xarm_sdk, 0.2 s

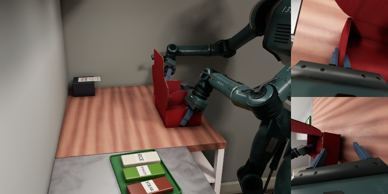R 510 -318 76, 30 70 -65, 38 -72 -59, 84. L 460 29 22, 49 6 -87, 11 -99 -1, 9. Base. Camera 655 1067 508, -4 -94 -34, -100 4 0
right.set_servo_cartesian([509.8, -318.5, 76.4, -138.0, -28.8, 4.6])
right.set_gripper_position(651)
left.set_servo_cartesian([460.4, 28.5, 22.3, -179.5, -29.7, 5.9])
left.set_gripper_position(73)
base.move(0.0, 0.0, 0.0)

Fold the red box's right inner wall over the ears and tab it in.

right.set_servo_cartesian([515.1, -270.1, 86.6, -127.9, -29.0, 5.2])
right.set_gripper_position(652)
left.set_servo_cartesian([460.7, 28.0, 13.2, -179.4, -30.5, 5.4])
left.set_gripper_position(69)
base.move(0.1, -0.2, 0.0)
